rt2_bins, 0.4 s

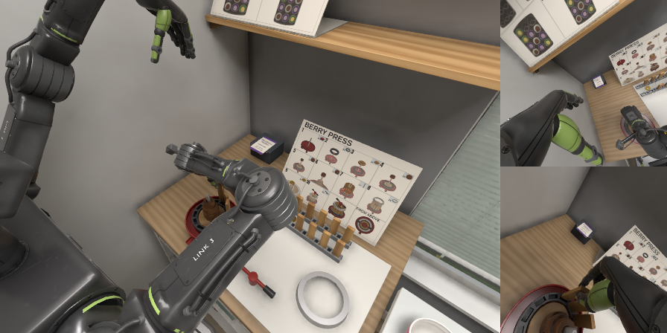R 503 11 1031, -1 -1 -100, 100 1 -1, 0, tips 15 35 124, 16 55 125, 6 45 63, -10 43 55, -22 42 51. L 499 94 1439, -22 -3 -97, -97 -9 23, 96, tips 15 12 123, 21 -106 124, 4 -106 125, -13 -107 122, -28 -104 102. Base. Camera 107 -417 1651, 58 43 -69, 58 -81 -2

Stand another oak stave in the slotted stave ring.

0 127 127 122 129 127 123 255 130 128 128 128 128 128 128 128 128 128 128 128 128 128 128 128 128 128 128 128 128 0 128 128 128 128 128 128 128 128 128 128 128 128 128 128 128 128 128 128
